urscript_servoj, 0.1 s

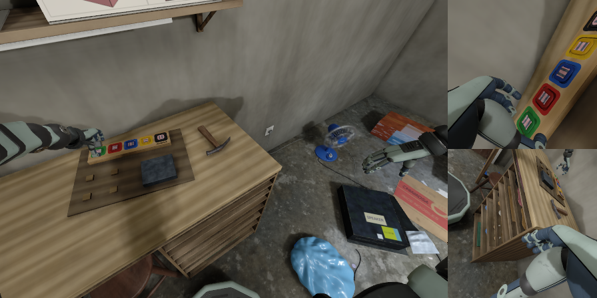R joints 153 55 -27 68 -8 -78 -114, 386 -546 122, -4 -2 -100, 31 95 -3, 81, tips 12 -10 104, 18 88 105, 3 89 105, -11 88 102. L joints 126 29 4 76 2 -7 -27, 654 377 85, 10 0 -100, -99 -5 -10, 40, tips 13 -3 98, 12 -76 99, 5 -37 62, -8 -34 55. Torso joints 679. Base. Head -8 48. Camera 133 -12 591, 66 -9 -74, -14 -99 0
servoj([2.6699, 0.9666, -0.4626, 1.1827, -0.1375, -1.3656, -1.9886]) # right
rq_move(0) # right
set_thumb([0.012, -0.010, 0.104]) # right
set_index([0.018, 0.088, 0.105]) # right
set_middle([0.003, 0.089, 0.105]) # right
set_ring([-0.011, 0.088, 0.102]) # right
servoj([2.2021, 0.4996, 0.0669, 1.3321, 0.0385, -0.1224, -0.4713]) # left
rq_move(128) # left
set_thumb([0.013, -0.003, 0.098]) # left
set_index([0.012, -0.076, 0.099]) # left
set_middle([0.005, -0.037, 0.062]) # left
set_ring([-0.008, -0.034, 0.055]) # left
set_torso([0.679])
set_base([0.000, 0.000, 0.0000])
set_head([-0.1387, 0.8369])

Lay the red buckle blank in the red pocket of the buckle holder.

servoj([2.7217, 0.9540, -0.5065, 1.1993, -0.1351, -1.3825, -1.9923]) # right
set_thumb([0.013, -0.010, 0.103]) # right
set_index([0.018, 0.089, 0.105]) # right
set_ring([-0.011, 0.090, 0.102]) # right
servoj([2.4118, 0.6255, -0.0103, 1.5701, -0.0263, -0.0326, -0.6485]) # left
rq_move(88) # left
set_thumb([0.015, 0.008, 0.105]) # left
set_index([0.012, -0.084, 0.106]) # left
set_base([0.000, 0.000, -0.0003])
